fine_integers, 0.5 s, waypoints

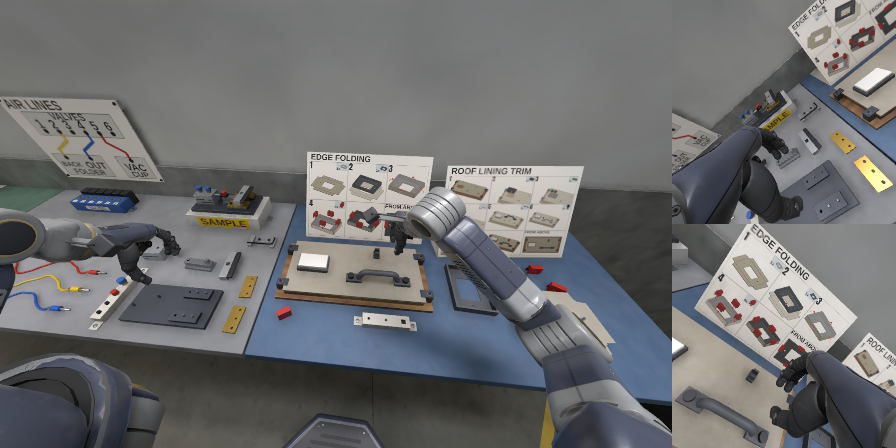R 525 -101 153, 1 0 -100, 100 1 1, 27, tips 15 26 124, 23 67 125, 6 68 125, -10 39 63, -22 39 57. L 362 428 200, 0 0 -100, -100 0 0, 61, tips 15 -9 124, 24 -84 125, 7 -84 125, -10 -41 66, -21 -39 59. Base. Head 7 43. Camera 115 11 597, 72 9 -68, 12 -99 0
52494,-10055,15281,22063,22253,66,2672,1503,2582,12417,2347,6739,12514,609,6769,12528,-966,3948,6262,-2180,3909,5694,36205,42830,20001,-22197,22197,38,6060,1462,-856,12397,2376,-8444,12525,658,-8388,12494,-984,-4066,6577,-2123,-3884,5942,0,0,0,1211,7520

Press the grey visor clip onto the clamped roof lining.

45758,-14300,16681,22002,22415,-17,2683,1517,2571,12420,2345,6744,12512,606,6765,12533,-966,4053,6628,-2156,3884,5925,36238,42831,19978,-22306,22106,43,6034,1464,-886,12374,2380,-8438,12527,659,-8382,12497,-988,-4039,6505,-2059,-3900,5875,1,25,1,1191,7515
